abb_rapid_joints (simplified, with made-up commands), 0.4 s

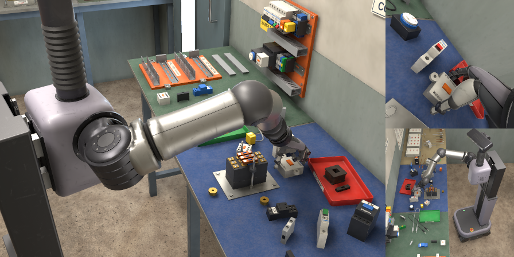R joints 110 18 35 82 72 38 -86, 622 -115 29, 0 0 -100, 97 -25 0, 76, tips 12 -5 105, 20 84 106, 6 83 105, -8 34 56. Torso joints 802. Base. Camera -148 -757 792, 46 70 -55, 83 -55 0
MoveAbsJ [110.1,18.4,34.5,81.5,72.0,38.4,-85.9], v10, fine, tool0;
g_MoveTo 75.9;
Set_thumb [12.2,-5.1,104.5];
Set_index [19.7,83.8,105.5];
Set_middle [5.6,83.0,105.2];
Set_ring [-8.3,33.7,55.9];
Set_torso [801.9];
Set_base [0.0,0.0,0.0];

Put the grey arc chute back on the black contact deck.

MoveAbsJ [109.1,18.1,34.3,80.9,71.1,37.9,-85.0], v20, fine, tool0;
g_MoveTo 73.8;
Set_thumb [12.2,-2.6,104.5];
Set_index [19.7,81.8,105.5];
Set_middle [5.6,80.6,105.1];
Set_ring [-8.3,33.9,56.2];
Set_base [0.0,0.1,0.0];
